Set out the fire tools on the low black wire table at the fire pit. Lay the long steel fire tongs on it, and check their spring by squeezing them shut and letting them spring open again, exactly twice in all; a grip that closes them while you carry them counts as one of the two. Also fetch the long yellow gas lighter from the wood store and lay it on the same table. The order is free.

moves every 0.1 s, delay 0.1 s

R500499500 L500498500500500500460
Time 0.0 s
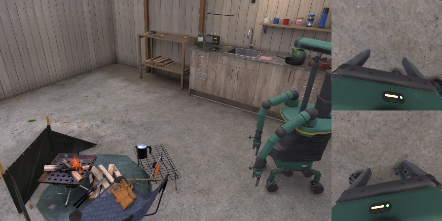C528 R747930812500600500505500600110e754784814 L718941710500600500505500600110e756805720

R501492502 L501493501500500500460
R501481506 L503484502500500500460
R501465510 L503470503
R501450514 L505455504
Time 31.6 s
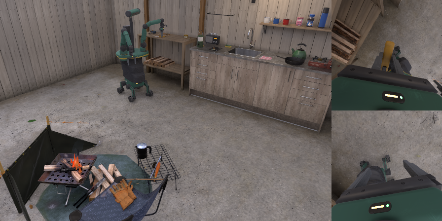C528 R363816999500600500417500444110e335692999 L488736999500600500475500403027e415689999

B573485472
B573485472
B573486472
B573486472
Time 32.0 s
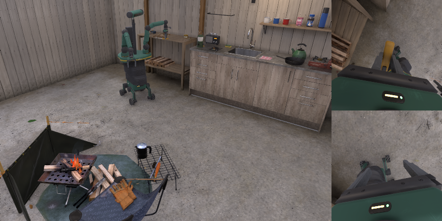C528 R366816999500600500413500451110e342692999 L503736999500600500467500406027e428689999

B574485472
B573485472
B572485472
B572486472
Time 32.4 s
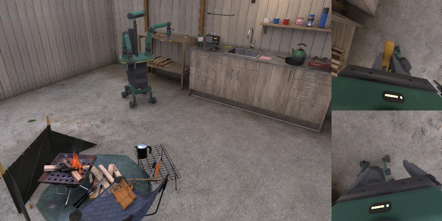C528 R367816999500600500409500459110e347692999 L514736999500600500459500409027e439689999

B571486473
B570486474
B568486474
B567487474
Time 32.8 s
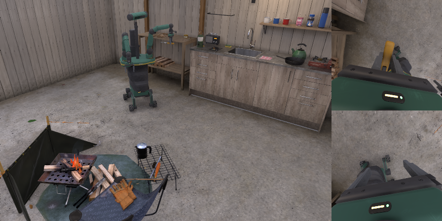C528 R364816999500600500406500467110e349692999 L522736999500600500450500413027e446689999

B565487475
B564487476
B561488476
B559489477
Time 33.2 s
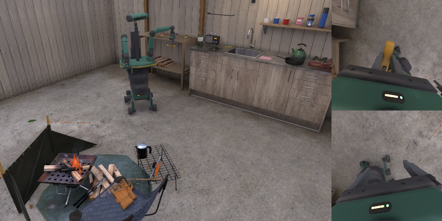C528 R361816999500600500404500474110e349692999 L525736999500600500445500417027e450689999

B557489478
B555489479
B552490480
B549491481
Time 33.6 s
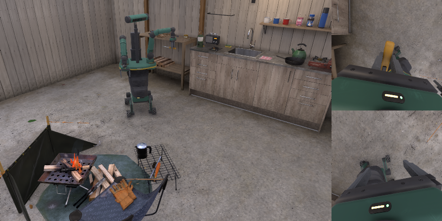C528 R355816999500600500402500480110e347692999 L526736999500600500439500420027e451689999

B547491482
B544491484
B541492485
B537493485
